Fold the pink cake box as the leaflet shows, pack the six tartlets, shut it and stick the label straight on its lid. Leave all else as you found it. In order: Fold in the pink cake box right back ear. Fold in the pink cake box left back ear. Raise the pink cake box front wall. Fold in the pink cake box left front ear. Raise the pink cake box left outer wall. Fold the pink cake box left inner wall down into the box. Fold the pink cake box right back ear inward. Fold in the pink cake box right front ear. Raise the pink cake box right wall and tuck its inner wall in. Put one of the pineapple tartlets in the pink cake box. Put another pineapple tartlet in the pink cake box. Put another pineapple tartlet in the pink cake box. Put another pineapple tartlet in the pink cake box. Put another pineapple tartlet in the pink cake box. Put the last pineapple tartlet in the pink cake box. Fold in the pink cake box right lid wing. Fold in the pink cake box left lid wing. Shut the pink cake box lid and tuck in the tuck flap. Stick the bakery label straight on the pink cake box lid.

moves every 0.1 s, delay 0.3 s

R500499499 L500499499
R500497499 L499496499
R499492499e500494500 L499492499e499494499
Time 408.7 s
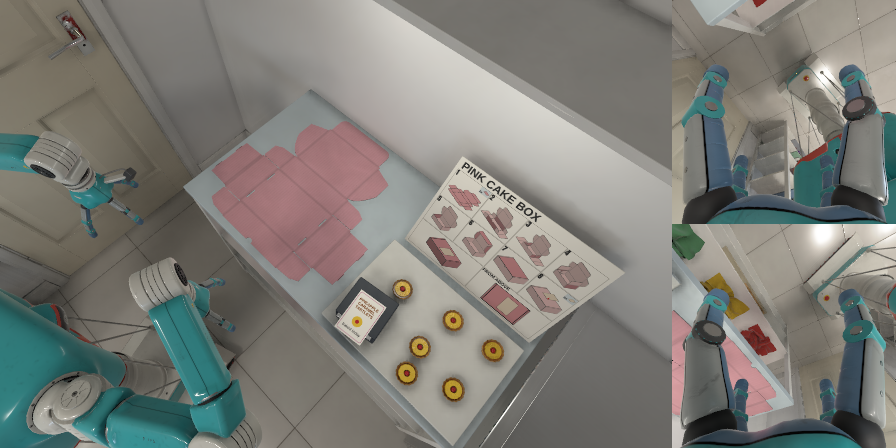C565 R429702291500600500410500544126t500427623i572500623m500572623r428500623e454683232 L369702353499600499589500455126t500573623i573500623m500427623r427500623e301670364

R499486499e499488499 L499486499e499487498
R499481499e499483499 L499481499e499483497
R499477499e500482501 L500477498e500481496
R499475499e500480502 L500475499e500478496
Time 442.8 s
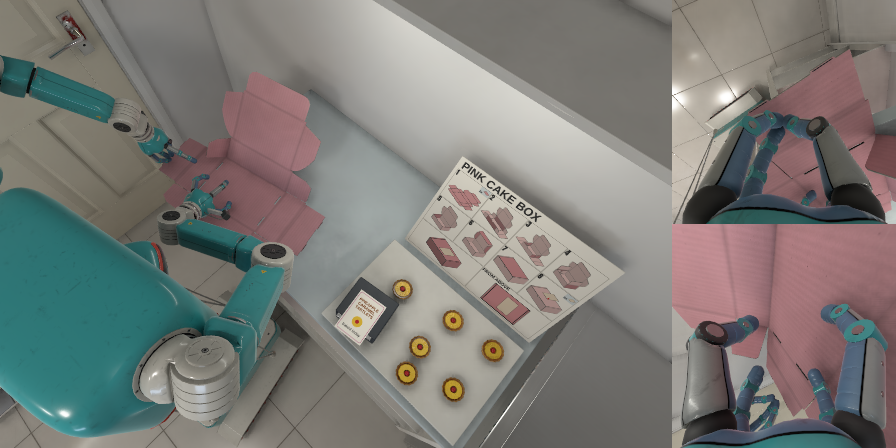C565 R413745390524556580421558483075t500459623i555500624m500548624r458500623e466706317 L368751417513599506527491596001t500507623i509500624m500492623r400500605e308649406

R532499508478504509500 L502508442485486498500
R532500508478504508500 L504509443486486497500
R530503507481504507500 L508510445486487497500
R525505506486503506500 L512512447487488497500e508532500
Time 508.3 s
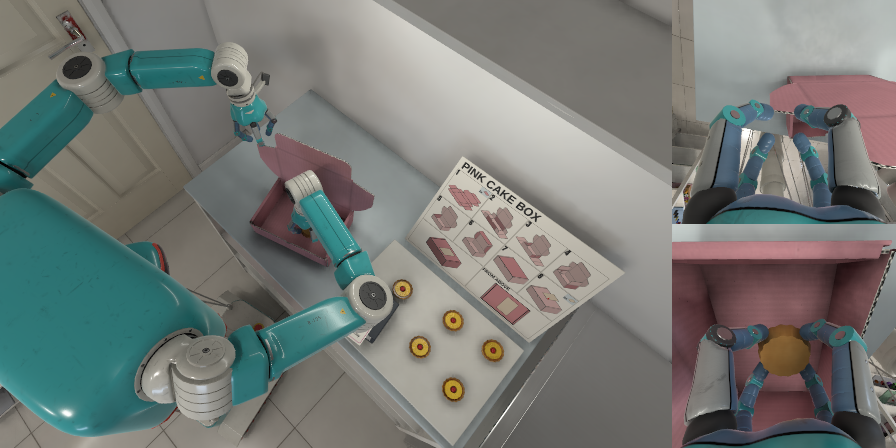C565 R482740358500600500405500469047t500470622i530500622m500531622r470500622e514689292 L450699403509599495594493532033t500523623i523500623m500477623r476500623e374650398

hold
R500499499
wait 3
R499482500 L489498489491497493500t500508500i509500500m500492500r492500500
R499466500501500502500 L479496479481493485500t500517500i517500500m500483500r483500500
R496461501503500505500 L474495478478491482500t500520500i520500500m500480500r480500500
R494466500505500509500 L476495477478491483500
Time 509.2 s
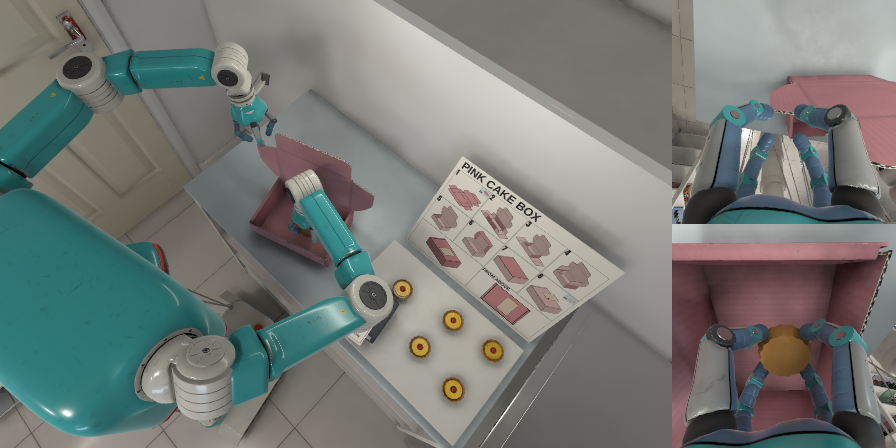C565 R482738358500600500405500469047t500470622i530500622m500531622r470500622e514688293 L449699401513599490594491534035t500525623i524500623m500476623r475500623e370651400

R493472499507500515500 L483498476477492483500m500491500
R490476500509500519500 L489500478477492483500i504500500
R489478501511501520500 L494503480478492483500
R489479501511500521500 L499505481478492482500
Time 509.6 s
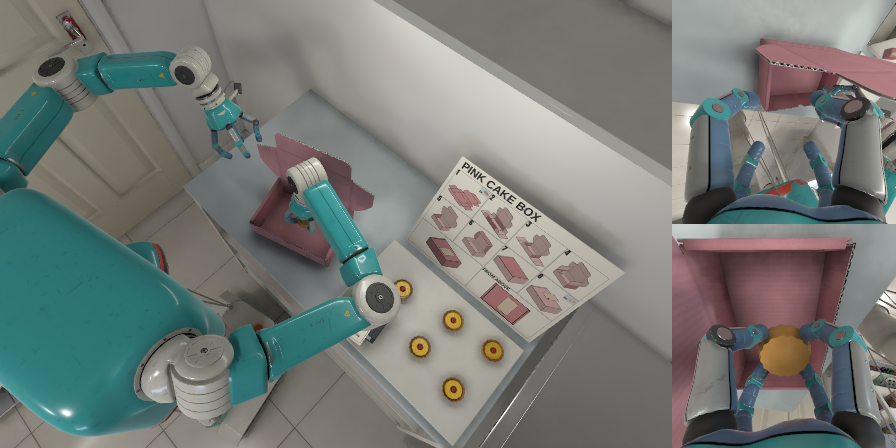C565 R479723358486599507406489468047t500470622i530500622m500531622r470500622e517684290 L441697391541583464584481551073t500544623i543500623m500457623r457500623e347663408

R490480501511500522500 L502505481478492482500
R490481501511500522500 L503506481478492483500
R491483501512500521500 L505506482478492483500
R493485500512500521500 L508507484478491483500
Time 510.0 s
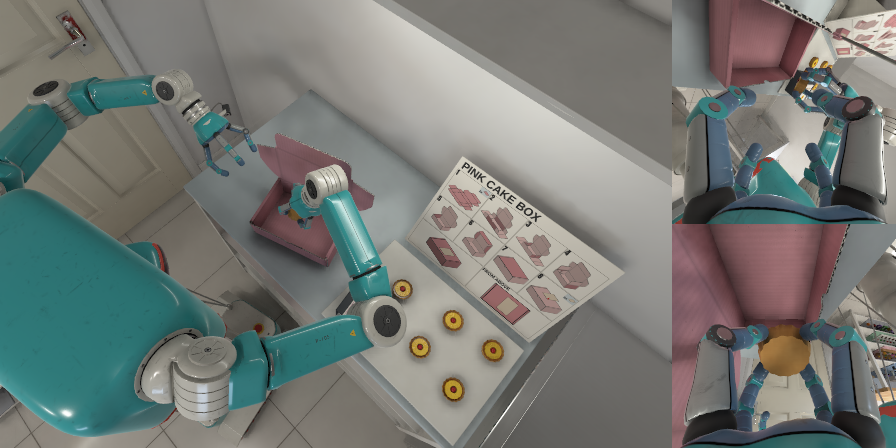C565 R474714359455587522413465465047t500470622i530500622m500531622r470500622e519688281 L441699382566554447571480568075t500544623i544500623m500455623r456500623e334682406

R494487500511500522500 L511508485478491483500
R494488501511500522500i492499498 L514509486479492482500
R493489501512500522500 L515510486478492482500
R494488501511501521500 L515508487480492484500
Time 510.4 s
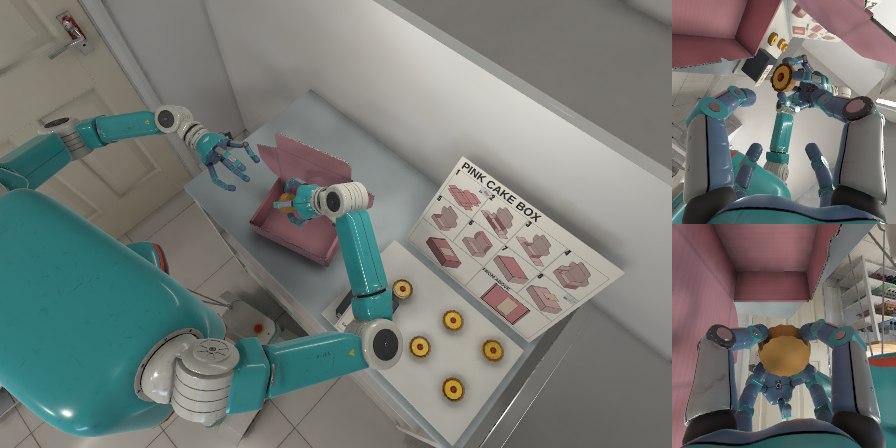C565 R470707360430563535429445457047t500470622i530500622m500531622r470500622e517697273 L445702375582516446556488582075t500544623i544500623m500455623r456500623e330704395

R494488501511501521500 L509504491488494490500
R494489501511500520500 L502500497496498497500
R496493501507500513500
hold
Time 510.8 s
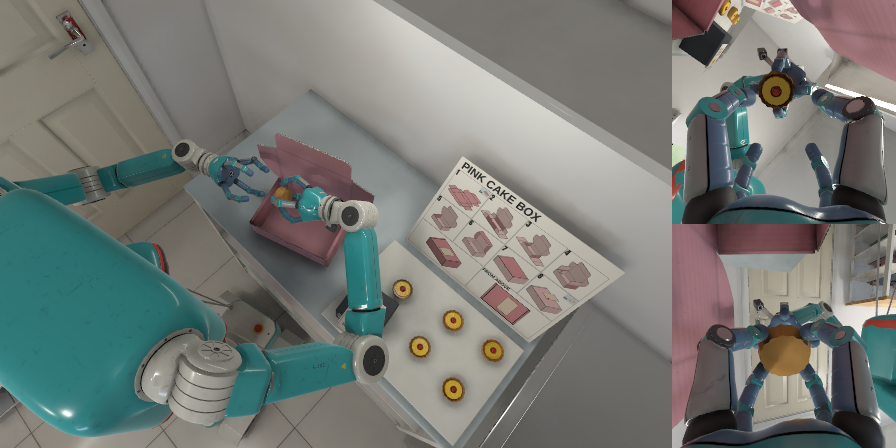C565 R467701361415530544449433447047t500470622i530500623m500531622r470500622e510709269 L451705370588483455545500589075t500544623i544500623m500455623r456500623e335723376

R499498499
L500498498
hold
hold
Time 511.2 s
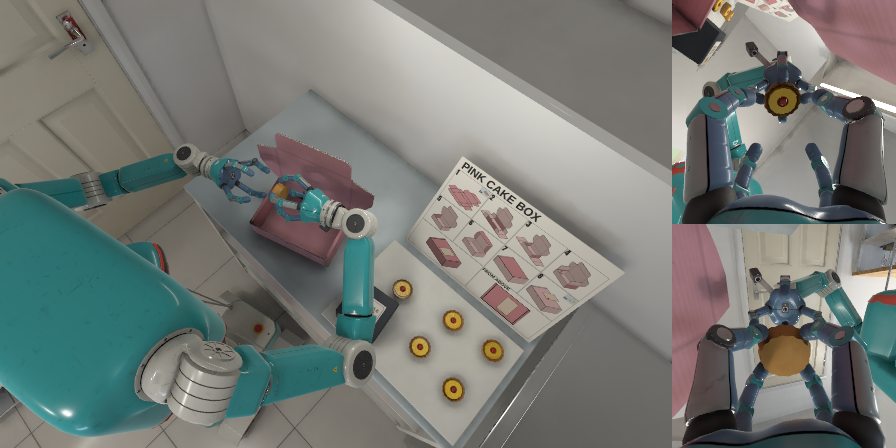C565 R466700362412517545457430442047t500470622i530500623m500531622r470500622e506713268 L451706370588483456545500589075t500544623i544500623m500455623r456500623e335724376

L508497495
L516496490
L519495489
L519495490
L517495490
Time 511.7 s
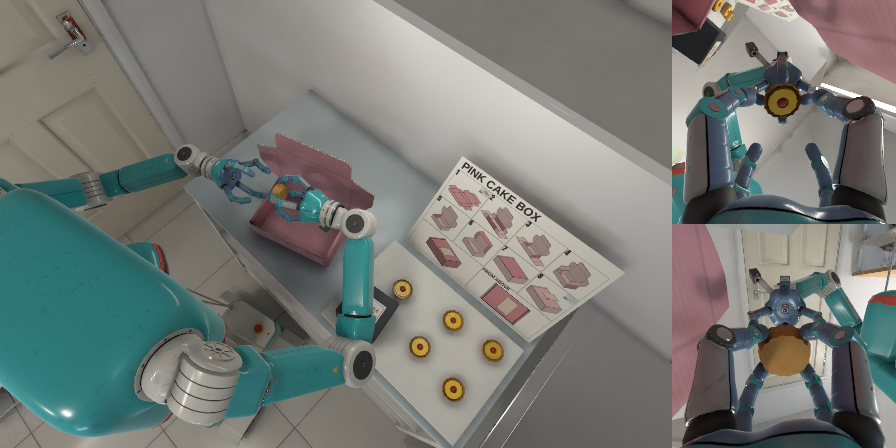C565 R466700362412517545457430443047t500470622i530500623m500531622r470500622e506713268 L453705369588483455545500589075t500544623i544500623m500455623r456500623e338723376

L514496491
L511496493
L508496495
L504497497
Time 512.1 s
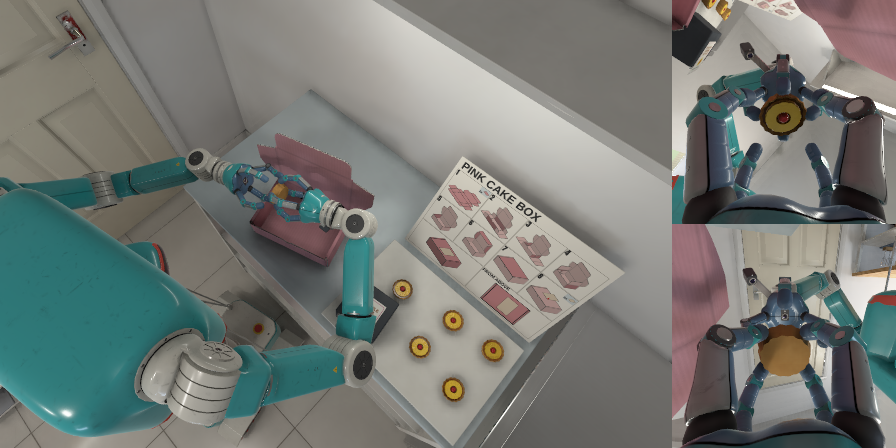C565 R466700362412517545457430443047t500470622i530500623m500531622r470500622e506713268 L461704365588483455545500589075t500544623i544500623m500455623r456500623e345722376

L501498498
hold
hold
Lt500496500i496500500m500504500r504500500
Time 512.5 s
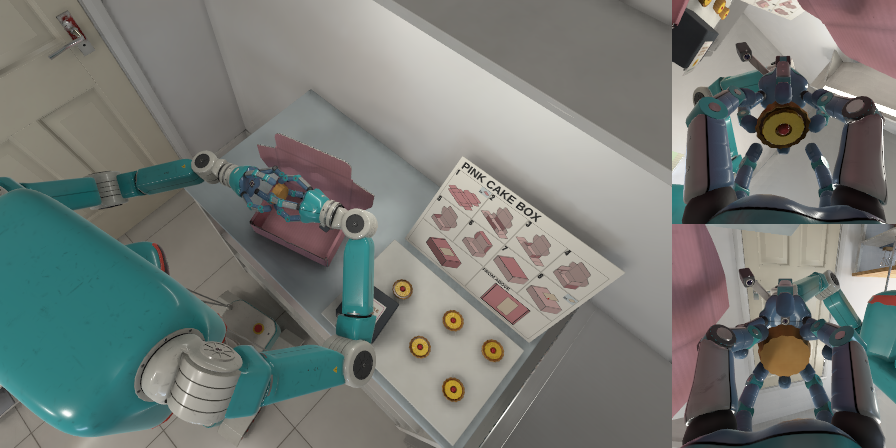C565 R466700362412517545457430443047t500470622i530500623m500531622r470500622e506713268 L465703363588483455545500589075t500544623i544500623m500455623r456500623e347722376

Lt500488500i488500500m500512500r512500500
Lt500488500i488500500m500512500r512500500
Lt500488500i488500500m500512500r512500500
Lt500498499i498500499m500503499r503500499
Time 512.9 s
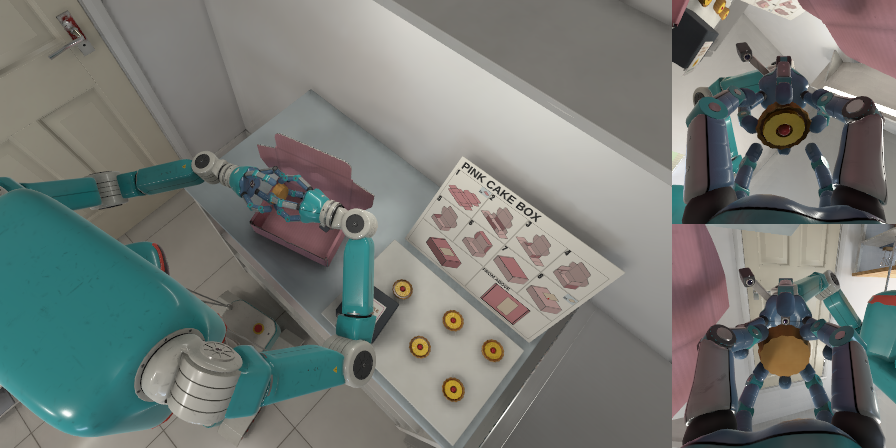C565 R466700362412517545457430443047t500470622i530500623m500531622r470500622e506713268 L465703363588483455545500589072t500543623i543500623m500457623r457500623e347722376

Lt500495498i494500498m500507498r507500498
Lt500492497i490500497m500510497r510500497
Lm500510497r510500497
Lt500492498i489500497r510500497
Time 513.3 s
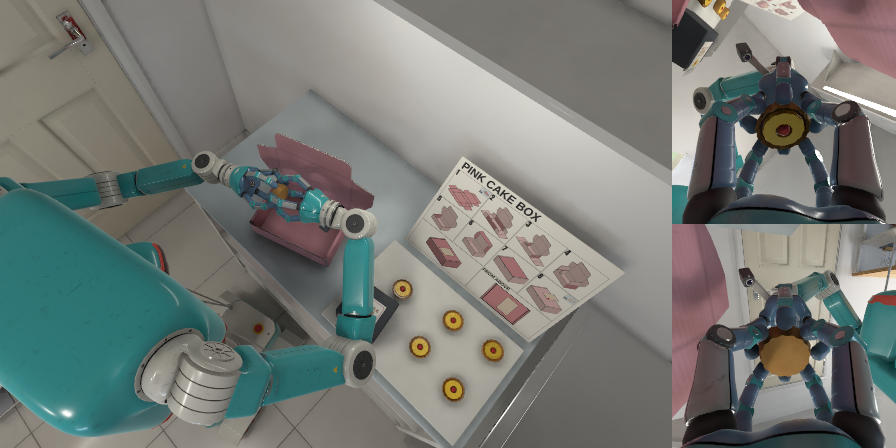C565 R466700361412517545457430442047t500470622i530500623m500531622r470500622e506713268 L465703363588483455545500589051t500532623i533500623m500468623r468500623e347722376

hold
hold
hold
Ri492499498m499490497r508499498 L500498499
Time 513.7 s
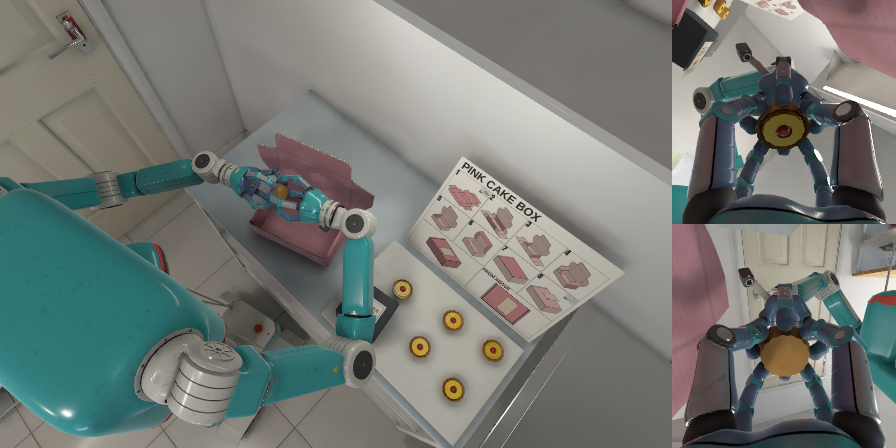C565 R466700362412517545457430442047t500470622i530500623m500531622r470500622e506713268 L465703363588483455545500589046t500530622i531500622m500471622r470500622e347722376

hold
hold
hold
Rt500503499i496499499m500495499r504499499
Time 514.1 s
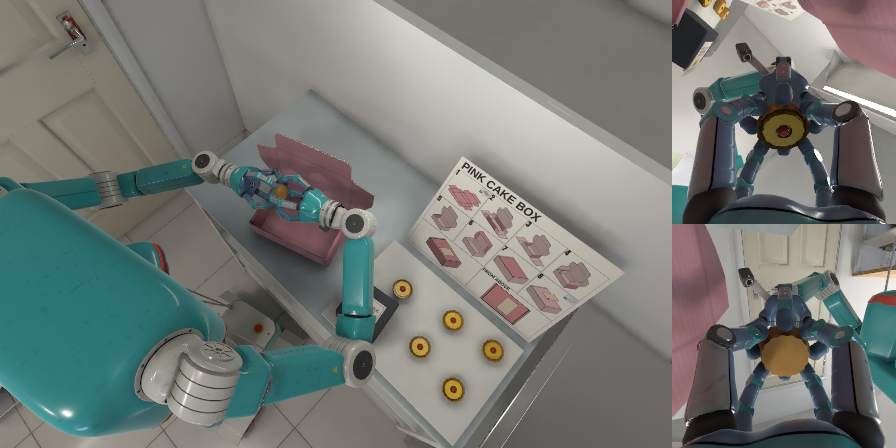C565 R466700362412517545457430442047t500470622i530500623m500531622r470500622e506713268 L465703363588483455545500589045t500530622i531500622m500471622r470500622e347722376

Rt500499500i500500501m500499500r501500500
Rt500498500i502500500m500502500r498500500
Rt500497500i503500500m500503500r497500500
Rt500496500i504500499m500504500r496500500
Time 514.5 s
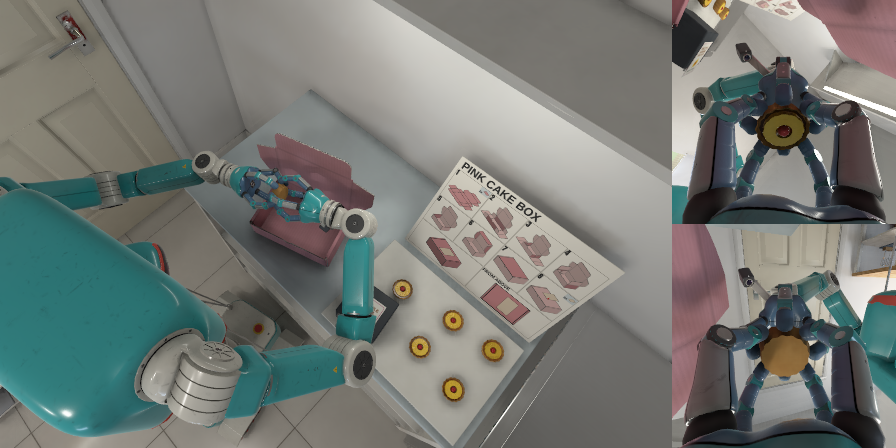C565 R466700362412517545457430443047t500470622i530500623m500531622r470500622e506713268 L465703363588483455545500589045t500530622i531500622m500471622r470500622e347722376

Rt500492500i509500500m500508500r492500500
Rt500485500i516500500m500515500r485500500
Rt500487501
Rm500509500r490500500
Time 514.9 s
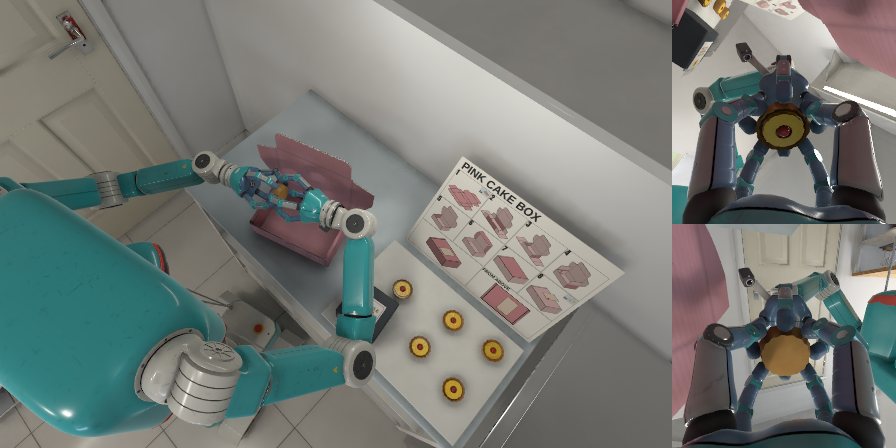C565 R466700362412517545457430443054t500466622i533500623m500534623r466500623e506713268 L465703363588483455545500589046t500530622i531500622m500471622r470500622e347722376

Rt500496500
Rt500498500
hold
hold
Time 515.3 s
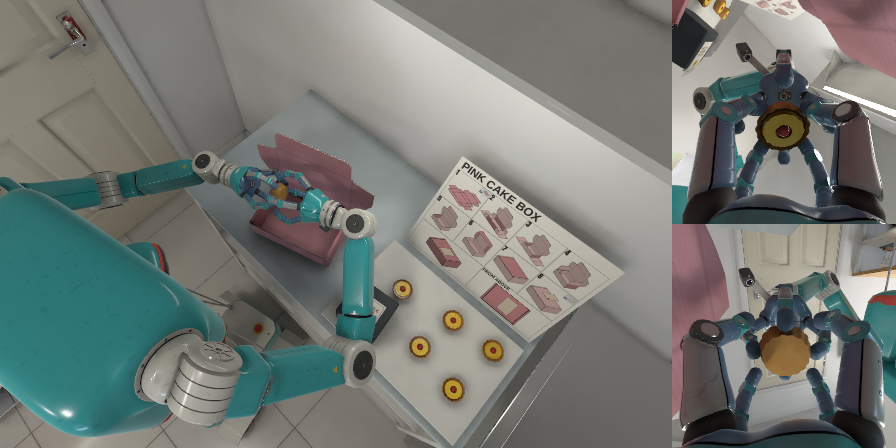C565 R466700362412517545457430443082t500452623i548500623m500548623r453500623e506713268 L465703363588483455545500589046t500530623i531500622m500470622r470500622e347722376

hold
R501498498
R504497497
R509496494
R514495492
R518495490
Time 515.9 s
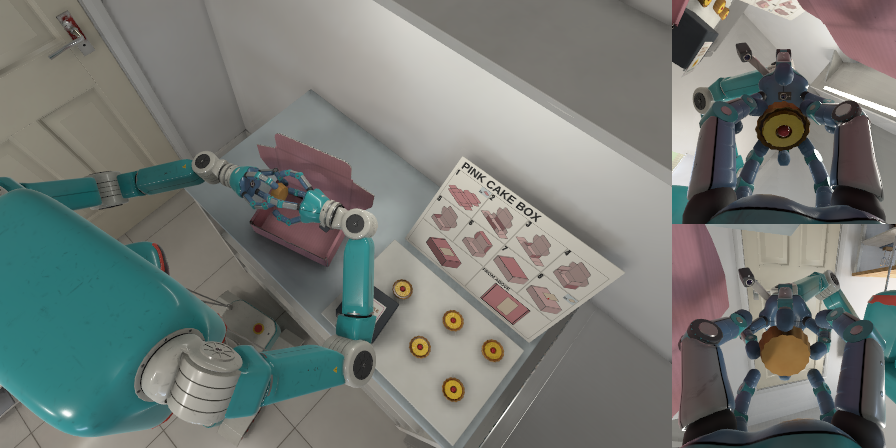C565 R466700361412517545457430442083t500451623i548500623m500548623r452500623e506713268 L465703363588483455545500589046t500530623i531500622m500470622r470500622e347722376

R521494488
R518495489
hold
hold
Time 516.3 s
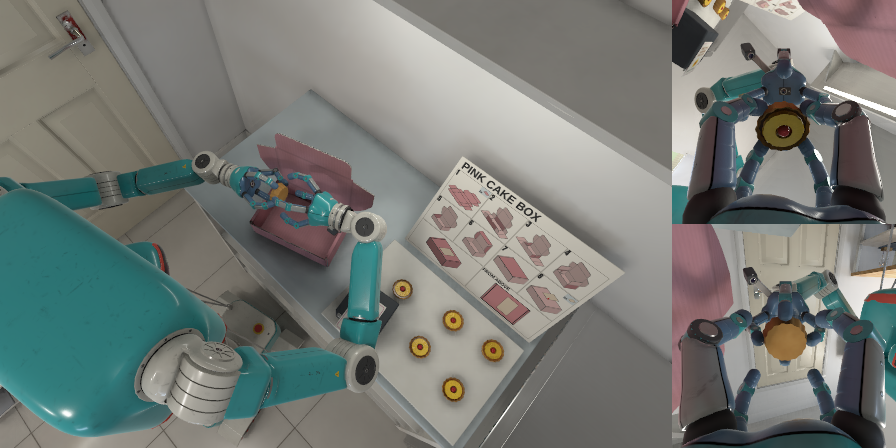C565 R473698358412517545457431442083t500451623i548500623m500548623r452500623e509711265 L465703363588483455545500589046t500530623i531500622m500470622r470500622e347722376

R499498500
hold
R509499490497501496500 L498500499503502505500
R524500474491502488500 L496503498509505514500
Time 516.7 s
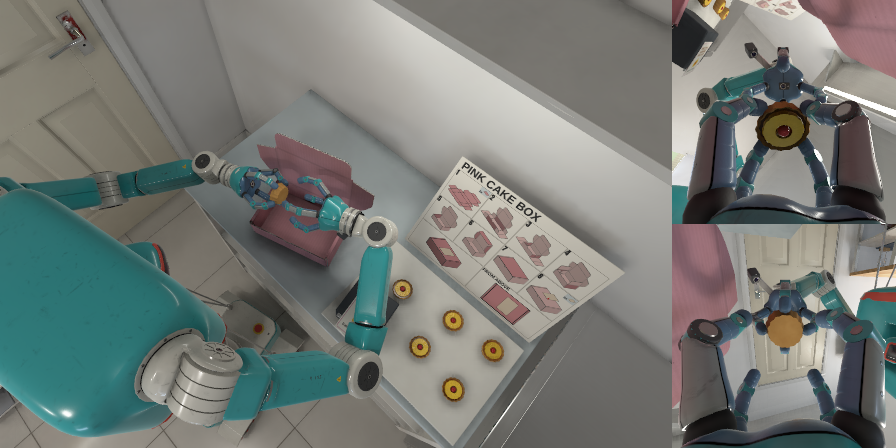C565 R477698356412517545457430443083t500451623i548500623m500548623r452500623e509711264 L465703363588483455545500589046t500530623i531500622m500470622r470500622e347722376

R535502463488503482500e524468466 L495505498514508520500e497454548
R538503459487503481500 L494506499515508522500
R537503459486503481500 L494506498513507523500
R537502460486503481500 L494507499511504524500
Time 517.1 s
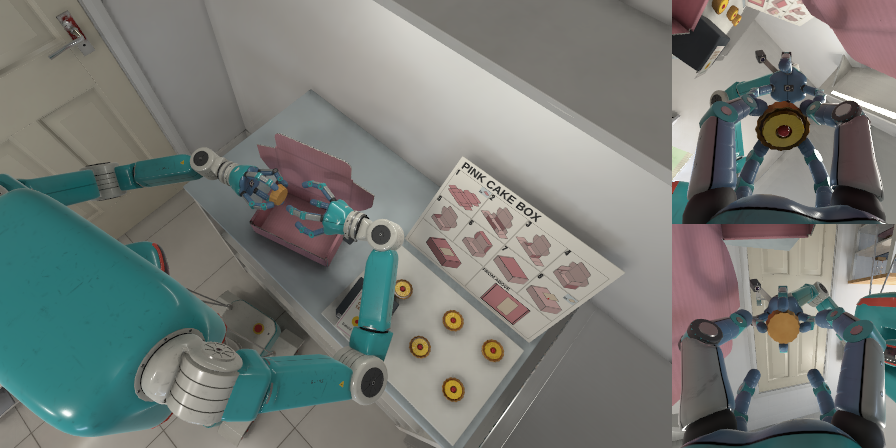C565 R484698349416532545447432449083t500451623i548500623m500548623r452500623e516703255 L464705363587499450550499587046t500530623i531500622m500470622r470500622e346710389

R537503460487503481500 L495508500508500524500
R537504460487503482500 L496508500504496524500
R536505460487503482500e504466474 L497509500501492525500
R536507461487503482500e502467476 L497510501500489525500
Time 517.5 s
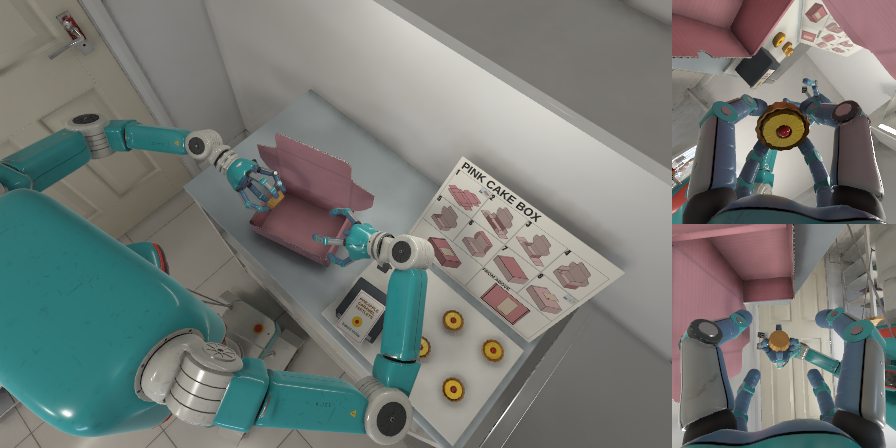C565 R502702331433563539426442466083t500451623i548500623m500548623r452500623e522688241 L461710363576538447557503582046t500530623i531500622m500470622r470500622e350686402

R536509462487503482500 L497510501499488525500
R536511461487503482500 L498510501498487526500
R536511461488503482500 L499511501499487525500
R535511461488503483500 L499512501501487524500
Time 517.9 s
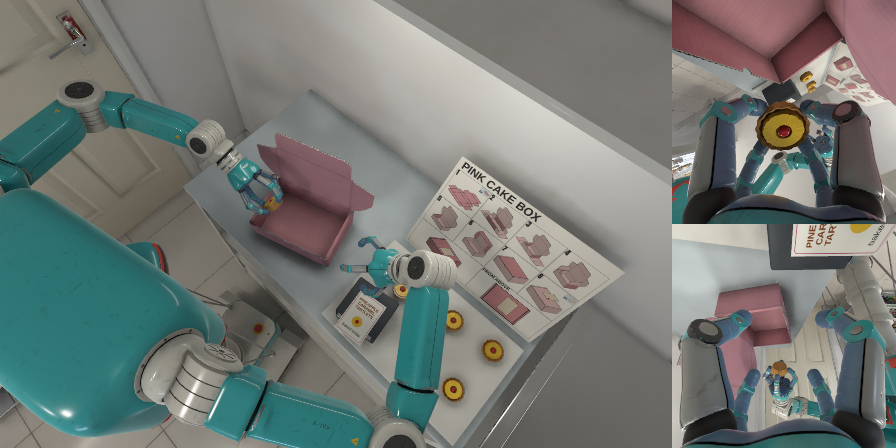C565 R519706314455585528411460480083t500451623i548500623m500548623r452500623e522674230 L460715363562565456541520589046t500530623i531500622m500470622r470500622e358669405

R534513463488503483500 L499513501504487523500e529485487
R533515465489502484500 L500515501507486522500
R530522467490502487500 L501517501510485521500
R525529472493502491500 L503518501512485520500
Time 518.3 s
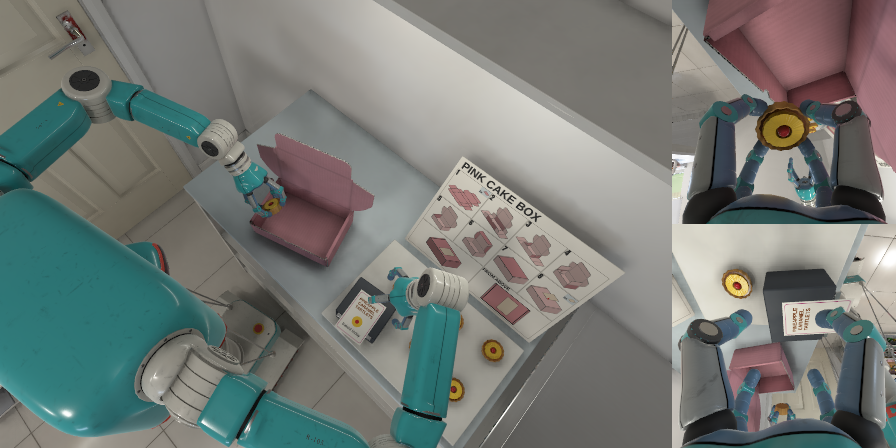C565 R535712297481597513402482490083t500451623i548500623m500548623r452500623e520665221 L459721364542585467512531594046t500530623i531500622m500470622r470500622e370661400

R520537477496501494500 L503519502513485520500
R515546482 L503520502513486520500
R509538488 L502514501510489515500
R504517495 L501505499505495507500
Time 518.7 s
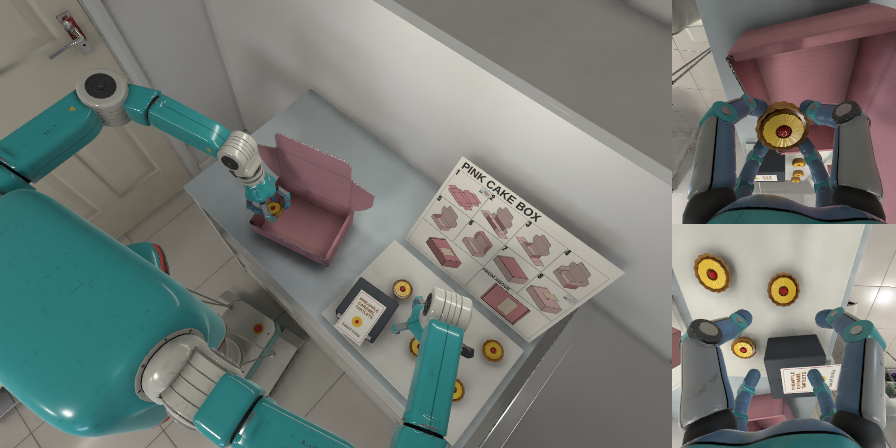C565 R549724284498600501400499495083t500451623i548500623m500548623r452500623e518665218 L459730366517598487483516597046t500530623i531500622m500470622r470500622e385656390

hold
R498497500 L499498500
hold
hold
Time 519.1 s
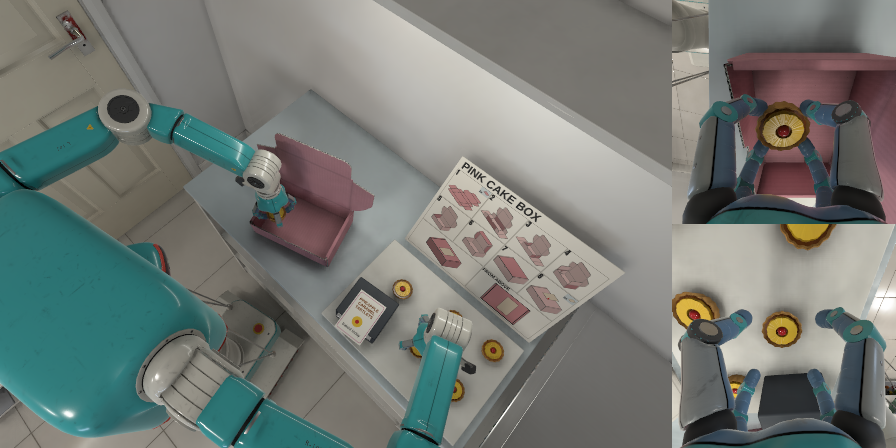C565 R553738280500600500400500495083t500451623i548500623m500548623r452500623e518671217 L459736366500600500469500595046t500530623i531500622m500470622r470500622e393658382

hold
hold
R500497500
hold
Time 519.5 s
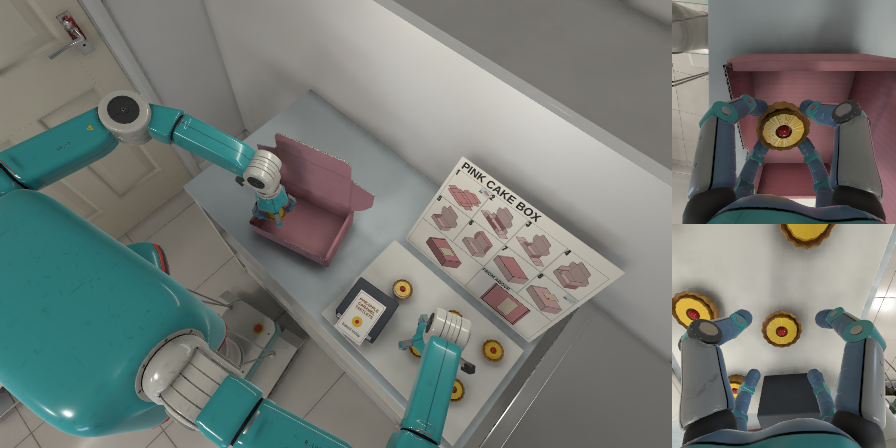C565 R552737280500600500400500495083t500451623i548500623m500548623r452500623e517671217 L459736366500600500469500595046t500530623i531500622m500470622r470500622e393658382

hold
hold
R500508501t500505500i495500500m500495500r506500500 L500515501
R500518503 L500531502
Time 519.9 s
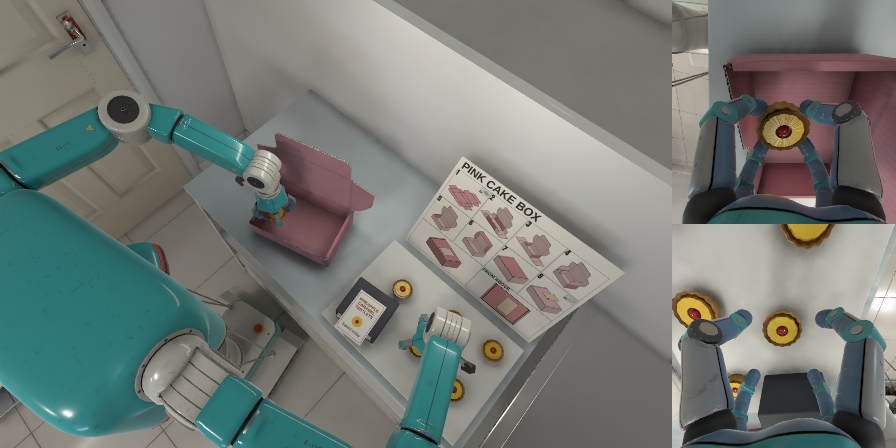C565 R552737280500600500400500495083t500451623i548500623m500548623r452500623e518671217 L459736366500600500469500595046t500530623i531500622m500470622r470500622e393658382

R500522502t500505500i495500500m500495500 L500537502
R500522500t500505500i495500500m500495500r505500500 L500533501
R499519499t500501500i499500500m500499500r501500500 L499524499
R499514499t500504500i493500500m500493500r507500500 L500513499
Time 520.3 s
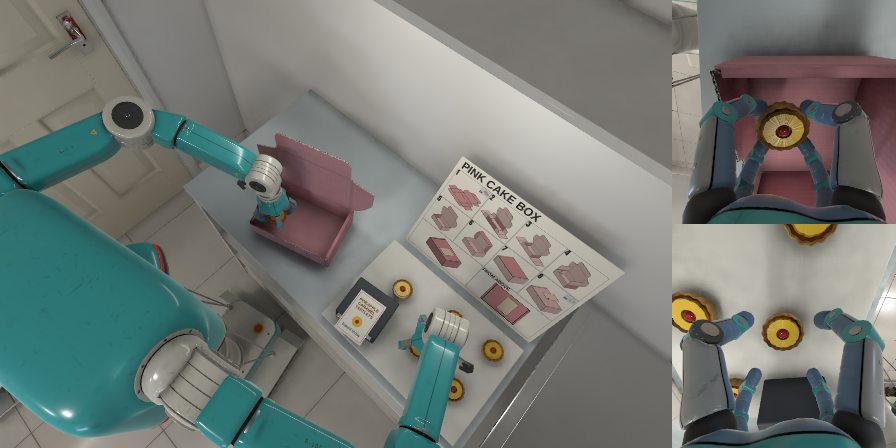C565 R553743281500600500400500495076t500455623i545500623m500545623r456500623e517675219 L459745367500600500469500595046t500530623i531500622m500470622r470500622e394665380

R499507499i497500500m500498500r502500500 L500505500
Rt500504500i495500500m500495500r505500500
Rt500501500i501500500m500501500r499500500 L499499500m501509497r508500498
Ri501500500m500501500
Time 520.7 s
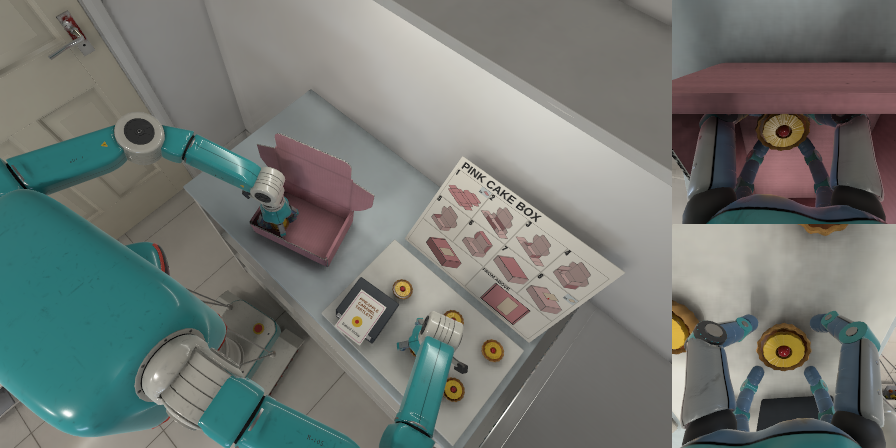C565 R553751281500600501400500495068t500459623i540500623m500540623r460500623e517680220 L459755367500600500469500595046t500530622i531500622m500470622r471500622e394671378

Rt500504500i496500500m500496500r504500500 Lt500495499i492500498m501507498r506500499
R500498500t500512500i488500500m500488500r512500500 Lt500498500i497500500m500502500r502500500
Rt500512500 Lt500501500i501500500m500499500r499500500
Rt500503499i496500499m500496499r504500499 Lt500502500i502500500m500498500r498500500
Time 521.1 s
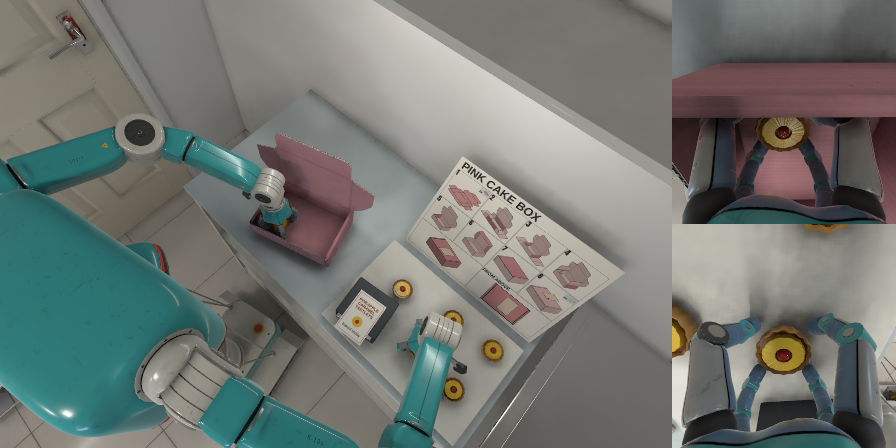C565 R553751281500600501400500495065t500461623i539500623m500539623r461500623e517680220 L459755367500600500469500595046t500530622i531500622m500470622r471500622e394671378

Rt500505498i492500498m500492498r508500498 Lt500504500i503500500m500497500r497500500
Rt500507497i488500496m500488496r511500496 Lt500504500i504500500m500497500r496500500
Rm500489497 Li503500500m500497500
Rr510500497 Lt500503500m500497500r497500500
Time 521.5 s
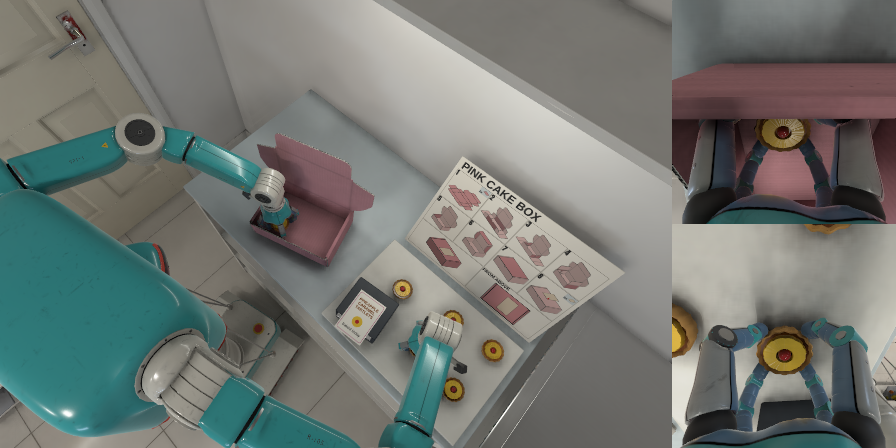C565 R553751281500600501400500495050t500469623i532500623m500532623r468500623e517680220 L459755367500600500469500595050t500531623i533500623m500468622r469500622e394671378

Ri490500497 Lr497500500
Li501500501m500498501r498500501
Lr498500501
hold
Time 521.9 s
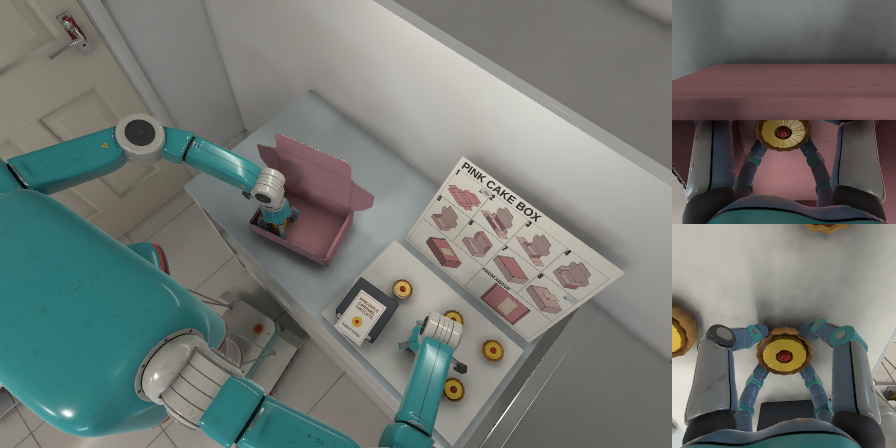C565 R553751281500600501400500495048t500470622i530500622m500531623r470500622e517680220 L459755367500600500469500595057t500536623i536500623m500465622r465500622e394671378

Lt500501500i501500500m500499500
hold
L500494500
L499476499
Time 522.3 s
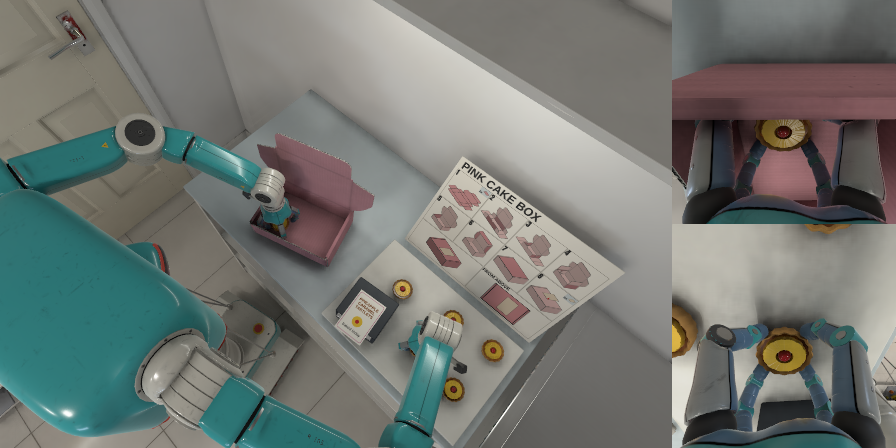C565 R553751281500600501400500495047t500470622i530500622m500531623r470500622e517680220 L459755367500600500469500595059t500536623i537500623m500463623r463500623e394671378

R500497499 L499458499
R499492499 L498451501500501500500
R499485500 L496452503500503500500
R500472500 L491456508500507500500
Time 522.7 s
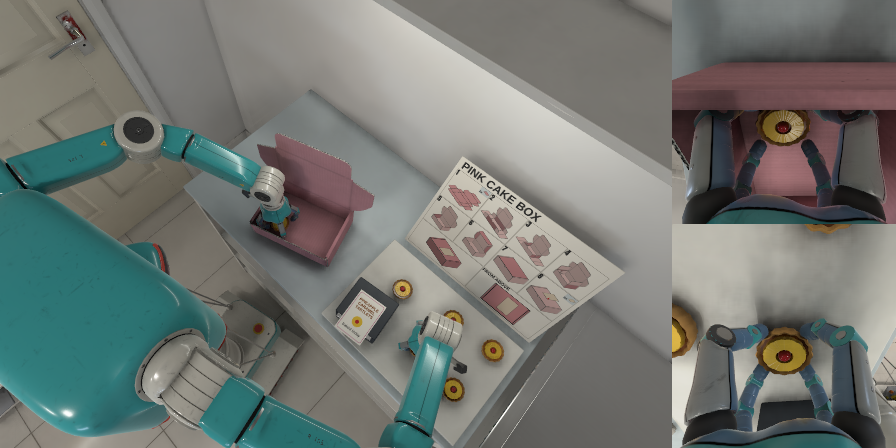C565 R553751281500600501400500495047t500470622i530500622m500531623r470500622e517680220 L459748367500600500469500595061t500537623i537500623m500463623r463500623e393664380

R500461501 L485460514500511501500
R496456505 L479464521500515501500
R490459510500499500500 L476468525500519500500
R480471520500498500500 L478469526500522499500
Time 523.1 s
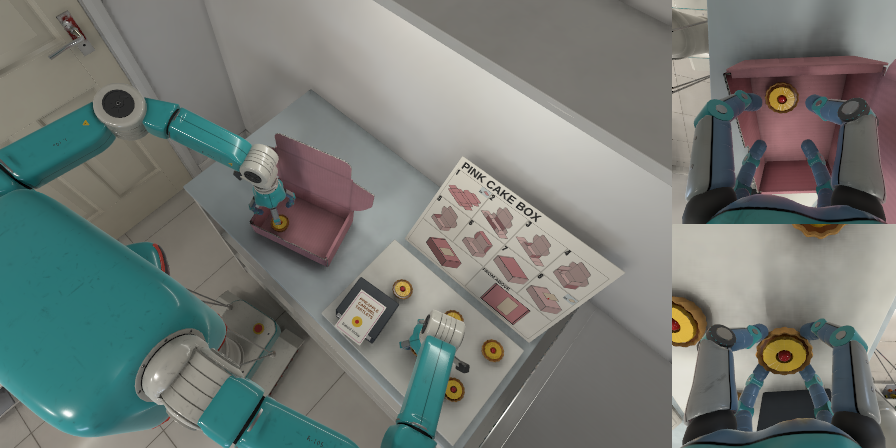C565 R553742281500600500400500495047t500470622i530500622m500531623r470500622e518673218 L457729370500600500477500597061t500537623i537500623m500463623r463500623e388651387

R471484530500497500500 L483470525500524499500
R465494536500497500500 L488471523500526498500
R462499539500497500500 L492472521499528497500
R460501540500496501500 L494473520499529497500
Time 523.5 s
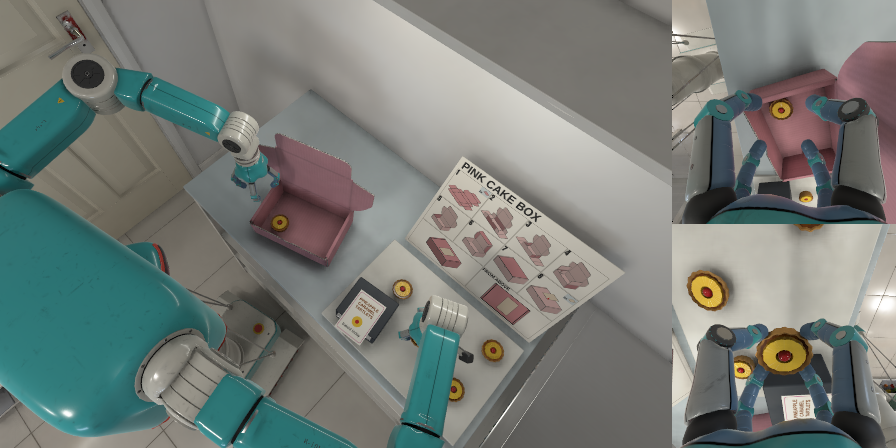C565 R546728288500600500400500493047t500470622i530500622m500531623r470500622e520669221 L447715381501600500507500600061t500537623i537500623m500463623r463500623e376643395

R459500541501496501500 L496475520500529497500
R459500541501496500500 L500481519501529498500
R460500540500496500500 L504487517501529498500
R461500539500497501500 L508493515501528497500
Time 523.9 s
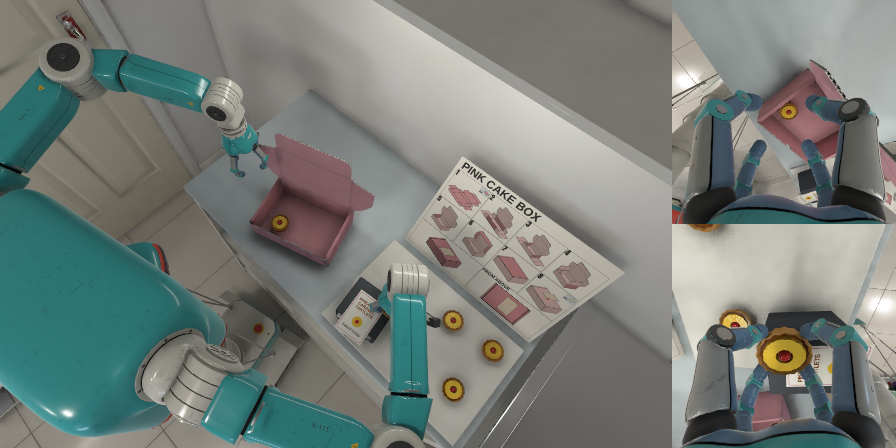C565 R529728305500600500401500487047t500470622i530500622m500531623r470500622e523679234 L444703391505600498547500588061t500537623i537500623m500463623r463500623e369640399

R460500540501497501500e500512546 L511497514501529497500
R459500540501496500500e500502548 L512499514502529497500
R460500540501496500500e497501550 L511499513502527497500
R459501540500496500500e493504551 L506500507501517499500
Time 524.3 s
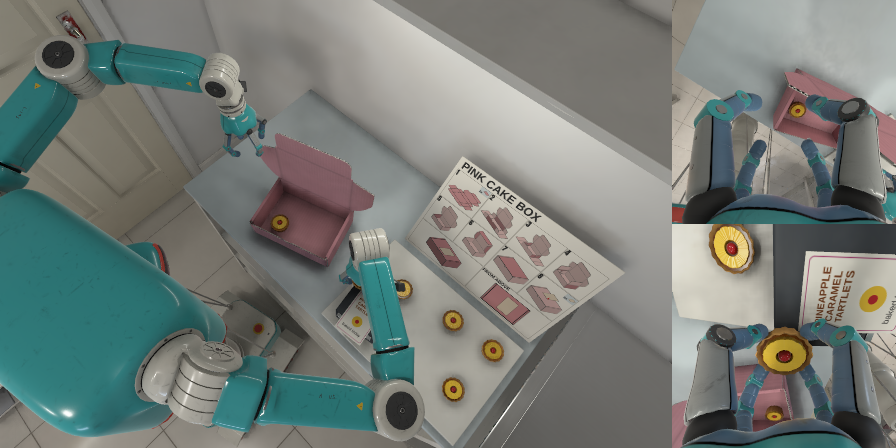C565 R511729322500600500402500482047t500470622i530500622m500531623r470500622e524687254 L446699399508600496580496560061t500537623i537500623m500463623r463500623e370642399

R459500539500496500500e491499551 L502499502
R460499539501496500500e487499549
R460499539501497501500 L499497499
R459501539500497501500
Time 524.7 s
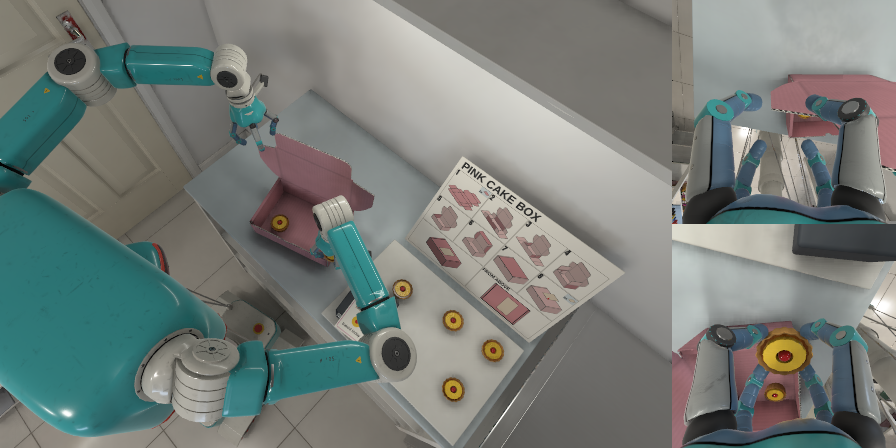C565 R494730340500600500403500475047t500470622i530500622m500531623r470500622e521687276 L450700403508599494595494532061t500537623i537500623m500463623r463500623e374645397

R463501536500496500500
R477499522
R492498506
hold
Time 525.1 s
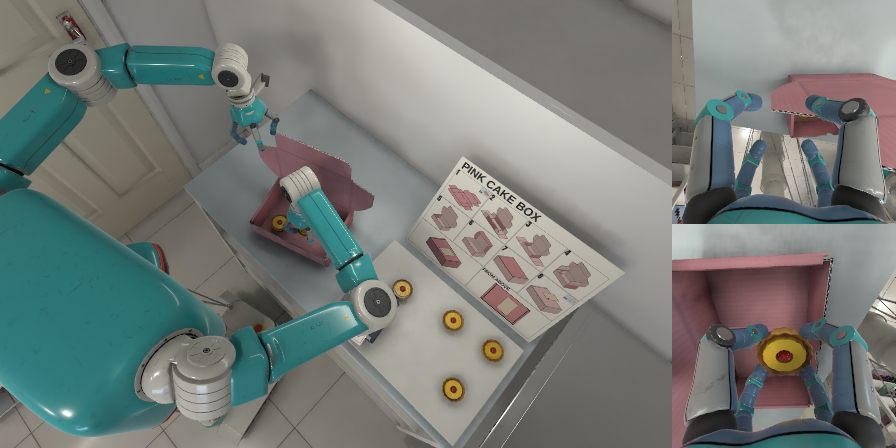C565 R476731357500600500404500470047t500470622i530500622m500531623r470500622e511688297 L450700403509599494595494532061t500537623i537500623m500463623r463500623e373644397

hold
hold
hold
R500499499
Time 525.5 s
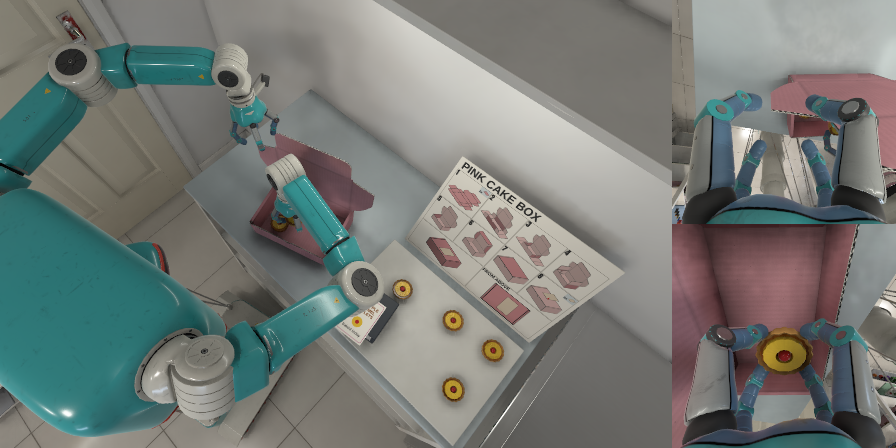C565 R472731361500600500405500469047t500470622i530500622m500531623r470500622e510689299 L450700403509599494595494532061t500537623i537500623m500463623r463500623e373644397

hold
R500499499
hold
hold
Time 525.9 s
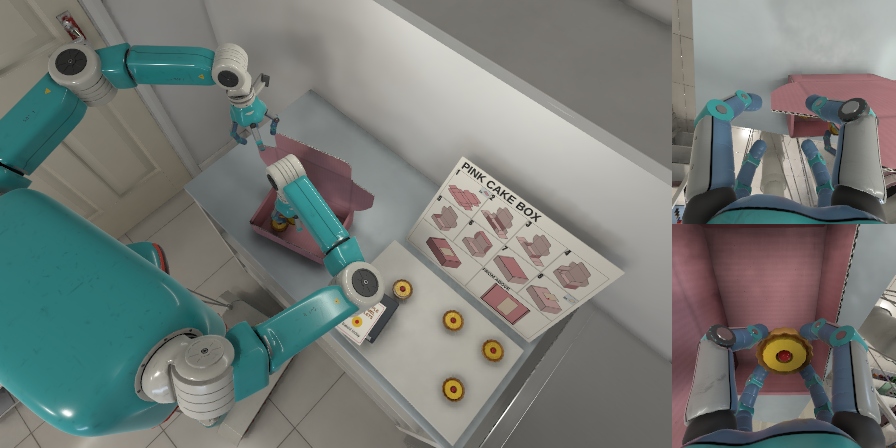C565 R472731361500600500405500469047t500470622i530500622m500531623r470500622e510689299 L450700403509599494595494532061t500537623i537500623m500463623r463500623e373644397

hold
R500515497
R500532496
R500538496
R499536498
R499528499
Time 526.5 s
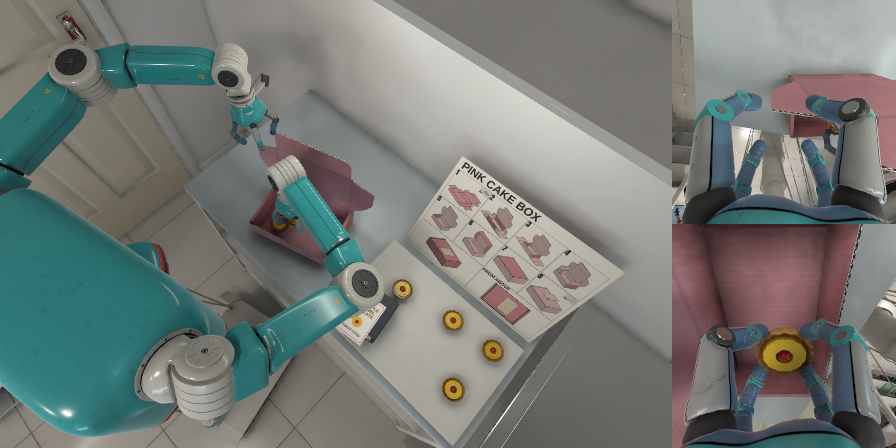C565 R473736360500600500405500469047t500470622i530500622m500531623r470500622e509692298 L450700403509599494595494532061t500537623i537500623m500463623r463500623e373644397

R499519499
R500508499
hold
hold
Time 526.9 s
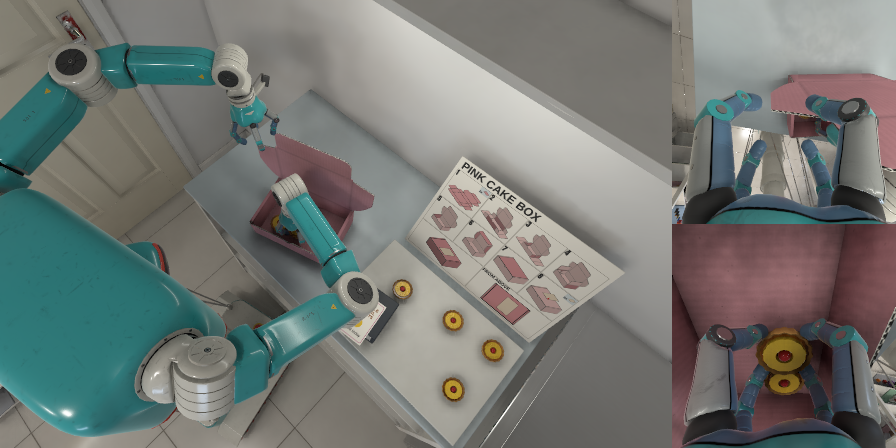C565 R473750360500600500405500469047t500470622i530500622m500531623r470500622e507697296 L450700403509599494595494532061t500537623i537500623m500463623r463500623e373644397

Rt500504499i493499498m500492498r507499498
Rt500501500i498500500m500497500r503500500
Rt500499500i501500500m500501500r499500500
Rt500498500i502500500m500502500r498500500
Rt500497500i503500500m500503500r497500500
Rt500496500i504500500m500504500r496500500
Rt500488500i512500500m500512500r488500500
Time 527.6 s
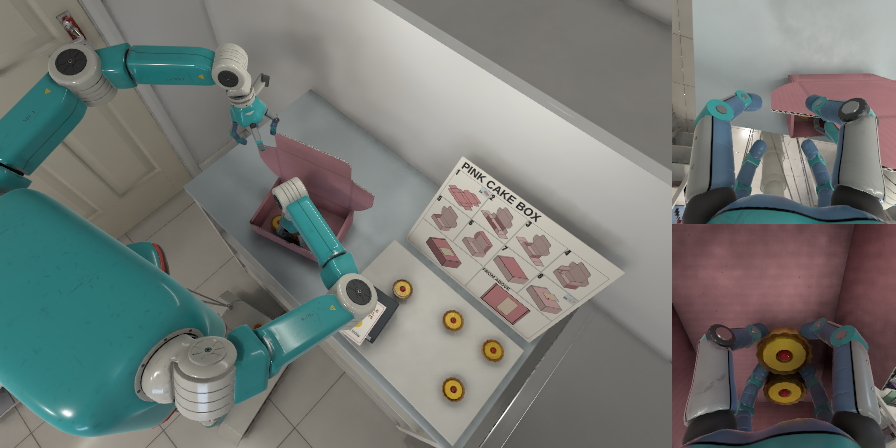C565 R473752360500600500405500469051t500468623i532500623m500532623r468500623e507698295 L450700403509599494595494532061t500537623i537500623m500463623r463500623e373644397

Rt500486500i514500500m500514500r485500500
Rt500488500m500512500
Ri507500500
hold
